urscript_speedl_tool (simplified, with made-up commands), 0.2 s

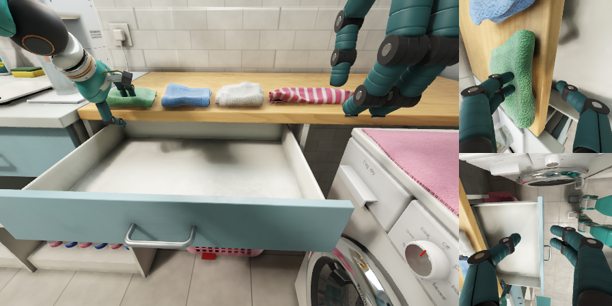R 120 47 194, 0 99 14, -4 14 -99, 47, tips 0 -33 146, 12 32 147, -12 32 147. L -277 180 496, 3 75 66, -3 66 -75, 68, tips 0 43 146, 12 -42 147, -12 -42 147. Base. Head 0 33. Camera 1063, 0 54 84, 100 0 0

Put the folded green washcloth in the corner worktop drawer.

right: speedl(in_tool([0.000, 0.000, 0.000, 0.00, 0.00, 0.00]), a=5)
right: rq_move(159)
right: set_thumb([0.000, 0.000, 0.000])
right: set_index([0.000, 0.000, 0.000])
right: set_middle([0.000, 0.000, 0.000])
left: speedl(in_tool([-0.001, 0.009, 0.009, 0.00, 0.00, 0.00]), a=5)
left: rq_move(118)
left: set_thumb([0.000, 0.000, 0.000])
left: set_index([0.000, 0.000, 0.000])
left: set_middle([0.000, 0.000, 0.000])
set_base([0.000, 0.000, 0.00])
set_head([0.00, 0.00])
